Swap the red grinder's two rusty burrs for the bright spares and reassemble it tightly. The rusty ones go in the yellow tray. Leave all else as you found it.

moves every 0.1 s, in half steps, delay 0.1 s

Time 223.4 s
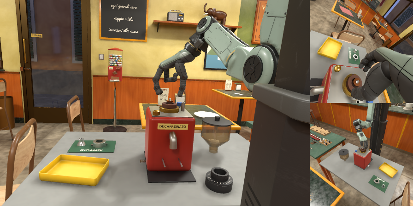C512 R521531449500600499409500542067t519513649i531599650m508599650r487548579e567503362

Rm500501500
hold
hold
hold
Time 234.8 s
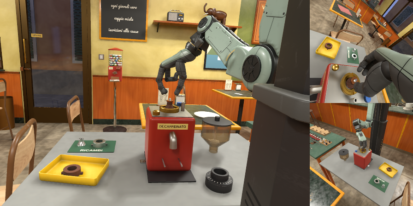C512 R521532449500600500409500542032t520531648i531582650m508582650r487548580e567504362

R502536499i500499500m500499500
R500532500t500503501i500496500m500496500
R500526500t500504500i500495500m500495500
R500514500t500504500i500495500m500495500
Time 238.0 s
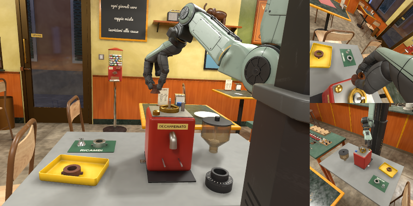C512 R502525441501600499429501570012t520540648i531571650m507571650r487552568e564504355

R423496465501540502500
R422496463499540503500
R418496462501540502500
R415496461501538502500
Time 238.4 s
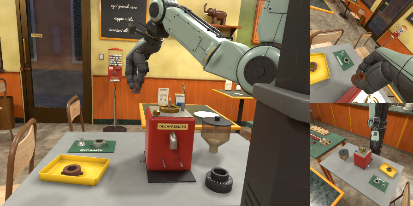C512 R485524433500600500453500589012t520540648i531571650m507571650r487552568e558504355

R413496460500534500500
R413496462498528501500
R413496462499524503500
R414496459500524500500
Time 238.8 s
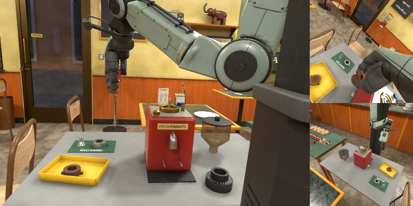C512 R468524425500600500474500597012t520540648i531571650m507571650r487552568e548502358

R434496467500518500500
R470496485
hold
hold
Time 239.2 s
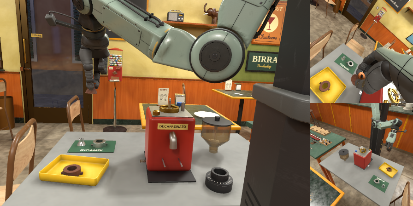C512 R454523419500600500487500599012t520540648i531571650m507571650r487552568e536498359

R503498501
hold
R497502499500502500500
R500508500e498508501
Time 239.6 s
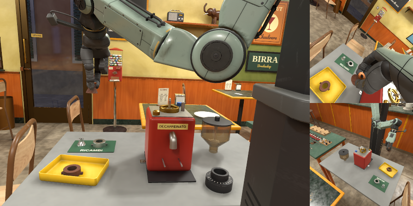C512 R454523419500600500487500599012t520540648i531571650m507571650r487552568e536498359

R503516501e498518501
R503524501e498528501
R500532500e498536501
R500542500e500542500
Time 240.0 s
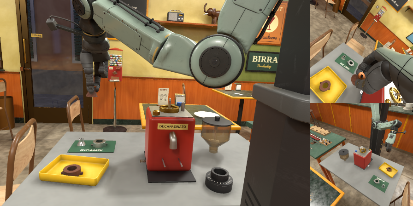C512 R454528419500600500487500599012t520540648i531571650m507571650r487552568e536504359

R500550500e504544499
R500552500e504542499
R502544499e502540499
R502536499e500540500
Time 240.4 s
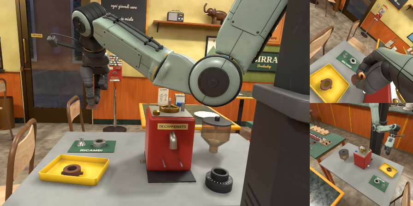C512 R454539419500600500488500599012t520540648i531571650m507571650r487552568e537513359

R500536500e498540501
R500538500e498540501
R500540500e500540500
R500538500e500540500
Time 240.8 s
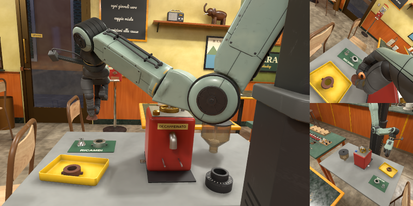C512 R454548419500600500487500599012t520540648i531571650m507571650r487552568e537522359

R500536500e498540501
R500538500e498540501
R500538500e500540500
R500540500e500540500
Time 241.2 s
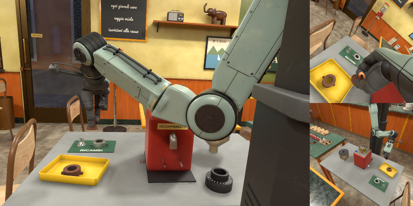C512 R454556419500600500487500599012t520540648i531571650m507571650r487552568e537531359

R502540499e500540500
R502538499e500540500
R500536500e498540501
R500540500t500511497m500493497e498540501
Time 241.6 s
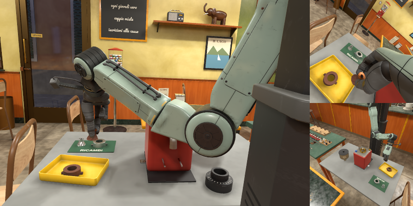C512 R454565419500600500487500599012t520540648i531571650m507571650r487552568e537540359

R500538500e500540500
R500538500e500540500
R500538500e500540500
R500538500e500540500
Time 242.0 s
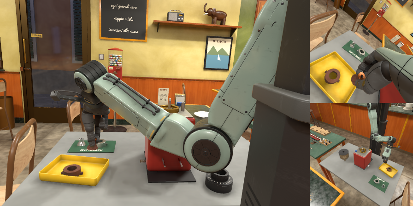C512 R454573419500600500487500599012t519539648i531571650m508571650r487552568e537547359

R500536500e500540500
R500532500e498540501
R502524499e496534501
R502512499e498520501
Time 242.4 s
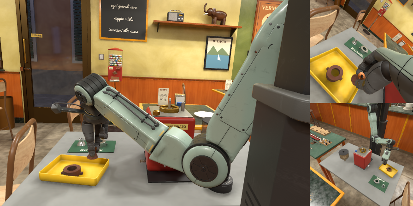C512 R454582419500600500487500599012t519539648i531571650m508571650r487552568e536558359

hold
hold
hold
R500502500
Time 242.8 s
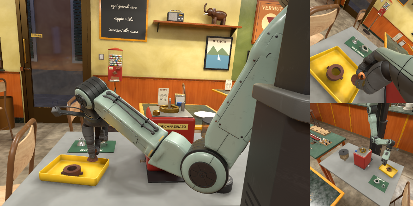C512 R454583419500600500487500599012t519539648i531571650m508571650r487552568e536558359

hold
R500504500
R500524500t502511497
R502544499
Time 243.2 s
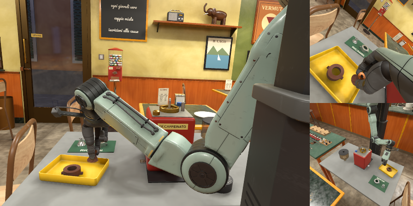C512 R454585419500600500487500599012t519539648i531571650m508571650r487552568e537558359

R502552499
R500550500t501508498i499495499m500495498
R499540498t500502499i500499499m500499499
R499524498t499500500i500501500m500501500
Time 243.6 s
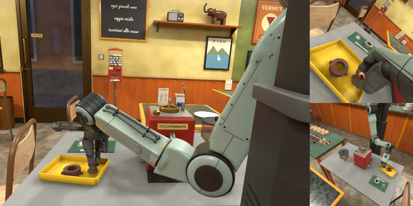C512 R454595419500600500487500599013t520539648i531571650m508571650r487552568e539559358

R500508500t500499500
Ri500501500m500501500
Rt500499500i500501500m500501500
Rt500497500i500504500m500504500
Rt500496500i500504500m500505500
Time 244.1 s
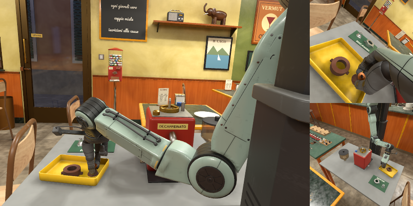C512 R454597419500600500487500599017t519537648i531573650m508573650r487552568e540560357

Rt500497500i500504500r500499502
Rt500499500m500503500r500498506
hold
R500496500i500501500r500499506
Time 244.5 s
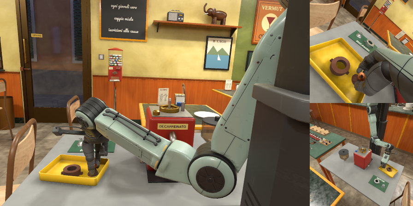C512 R454597419500600500487500599025t519534648i531577650m508578650r487551570e540560357

R500478500r500499506
R499460503500498500500t500498500i500503500m500502500r500499505
R492454515500494500500t500497500i500504500m500503500r500499504
R484460533500490500500
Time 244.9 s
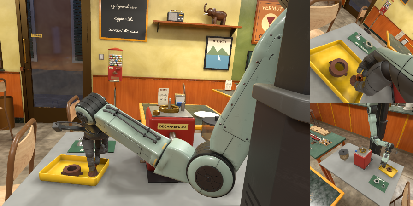C512 R454591420500600500486500599027t519533648i531579650m508579650r487549578e538559359

R472476556500486500500
R461492572500480500500
R459498584500476500500
R456498589500474500500
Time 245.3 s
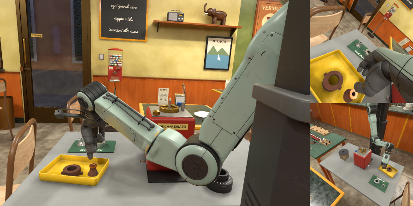C512 R447587433500600500474500596032t519531649i531582650m508581650r487549579e530554367

R454498589501474502500
R454498589501474502500
R456498589501476502500
R455498587503478501500
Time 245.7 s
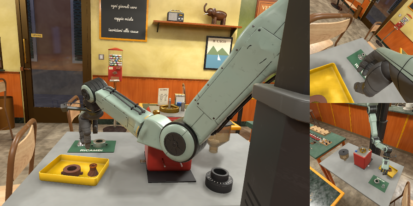C512 R437586452501600499455501589032t519531649i531582650m508581650r487549579e522545380

R456498582503480501500
R459498579501486504500
R466500568501490504500
R471500556501490502500
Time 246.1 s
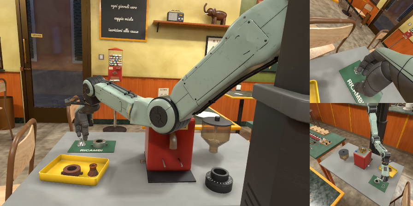C512 R428586470501600499444501583032t519531649i531582650m508581650r487549579e513532394

R473500551501492502500
R478498541503494501500
R488500521
hold
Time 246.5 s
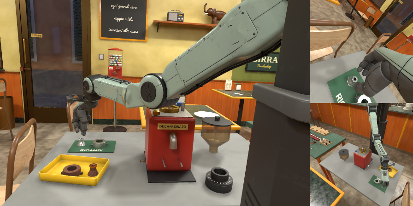C512 R423586480501600500439501580032t519531649i531582650m508581650r487549579e508521401

R502500499501500502500
hold
R500500500
R499506498
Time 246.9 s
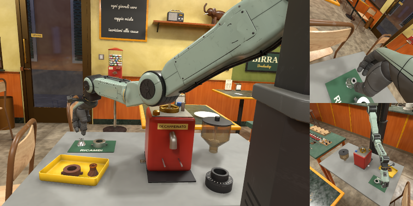C512 R423586480500600500439500580032t519531649i531582650m508581650r487549579e508522401

R499522496
R501536496
R501536497
R502530499t501503500i500498500m500497500
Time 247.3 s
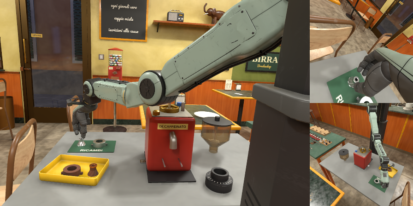C512 R423590480500600500439500580032t519531649i531582650m508581650r487549579e508521401

R500524500t501505500i500495500m500495500
R500518500t500505500
R500510500t500504500i500495500m500495500
Rt500504500i500495500m500495500
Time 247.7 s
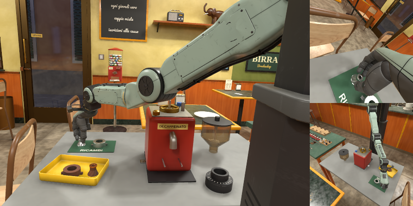C512 R423596480500600500439500580023t520535649i531577650m508577650r487549579e507519402

Ri500495500m500495500
Rt500504500i500495500m500495500
Rt500504500i500497500m500499500
Rt500504499i499498499m500498499
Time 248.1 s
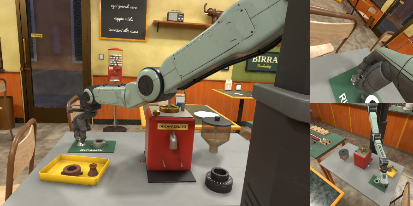C512 R423596480500600500439500580015t520538649i531573650m508572651r487549579e507519402

Rt501509497i499497498m500496497r500500497
Rt501510497i499496498m500495497
R500496500t501509497m500495498r500500496
R500484500i499495499m500494498r500500497
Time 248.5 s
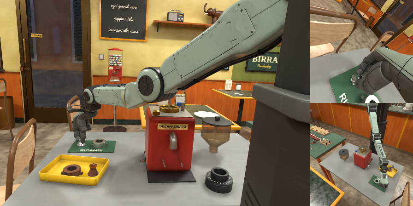C512 R423596480500600500439500580014t520539648i531572649m508572650r487549577e507519402

R500468500r500500497
R500450500r500500497
R502450499t500509498r500500497
R500468500t501511497r500501497
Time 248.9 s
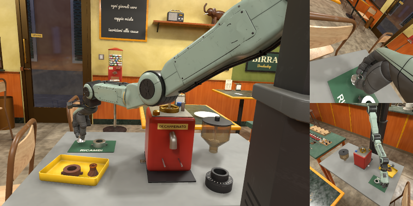C512 R423589480500600500439500580013t520539648i531572650m508572650r487549573e509522401

Rt501513496i499494498m500494497r500501497
Rm500493497r500501497
Rr500501497
R502496499
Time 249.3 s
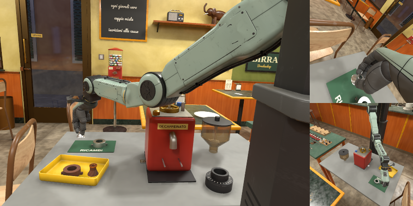C512 R423587480500600500439500580013t520540648i531572650m508572650r487550569e509522401

R502488499e500490500
R500474500r500501499e500474500
R500460500e500462500
R500450500e500458500
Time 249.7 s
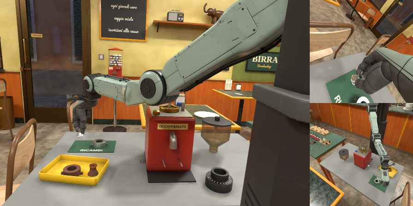C512 R423582480500600500439500580013t520540648i531572650m508572650r487551567e509518401

R500448500e500460500
R500454500e500462500
R502464499e500462500
R502462499e500460500
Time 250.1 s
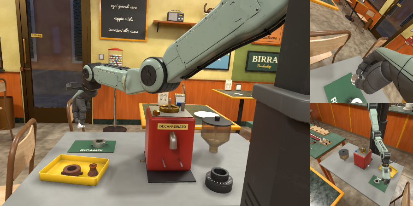C512 R423572480500600500439500580013t520540648i531572650m508572650r487551567e509509401

R502460499e500460500
R500458500e500460500
R500460500e500462500
R500462500e500462500
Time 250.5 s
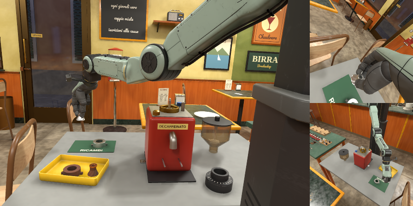C512 R423563480500600500439500580013t520540648i531572650m508572650r487551567e509500401

R500464500e500462500
R500470500e500462500
Re500470500
R502496499
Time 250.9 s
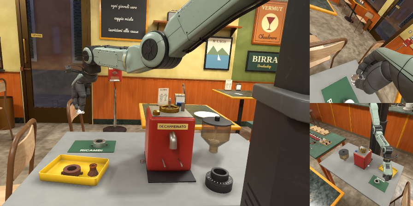C512 R423557480500600500439500580013t520540648i531572650m508572650r487551567e509494401

hold
R500498500
hold
hold
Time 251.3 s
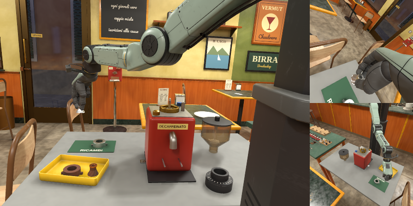C512 R423557480500600500439500580013t520540648i531572650m508572650r487551567e509493401

R515492495
R537484490
R550482485
R552478485
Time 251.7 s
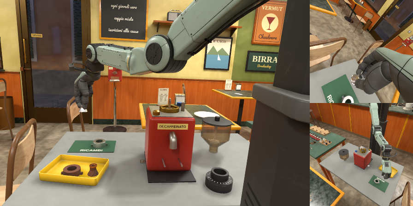C512 R428555478500600500439500580013t520540648i531572650m508572650r487551567e512498399

R559476482
R569474479500502500500
R576472476
R586468473
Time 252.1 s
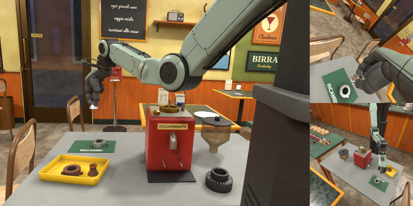C512 R444549473499600501440499580013t520540648i531572650m508572650r487551567e525512391

R592464473
R596464472497502499500
R593466470
R596466472
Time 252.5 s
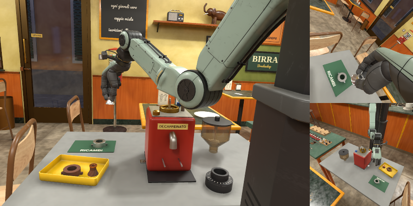C512 R464541467499600501441498581013t520540648i531572650m508572650r487551567e537521385

R596464472
R596464472499502496500
R594464472
R594464472
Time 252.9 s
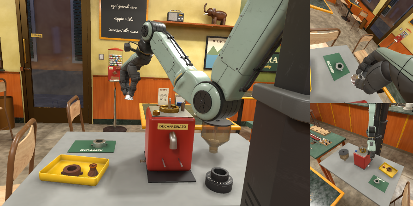C512 R485533461499600501442499581013t520540648i531572650m508572650r487551567e546526380

R594466472497500499500
R596466472
R594466472497502499500
R587470475
